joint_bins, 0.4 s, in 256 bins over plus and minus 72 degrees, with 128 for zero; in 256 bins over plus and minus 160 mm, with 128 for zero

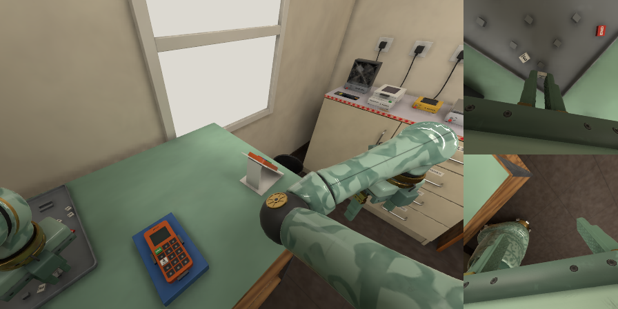R joints 73 -21 67 120 50 149 29, 402 -424 47, 0 0 -100, 2 -100 0, 110. L joints 77 66 -71 131 111 -119 -21, 418 297 34, 8 12 -99, 83 -56 0, 13. Torso joints 218. Base. Camera 204 -18 461, 75 -17 -63, -21 -98 0

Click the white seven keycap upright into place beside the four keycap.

128 128 128 128 128 128 128 255 125 131 137 110 150 142 100 1 128 128 128 128
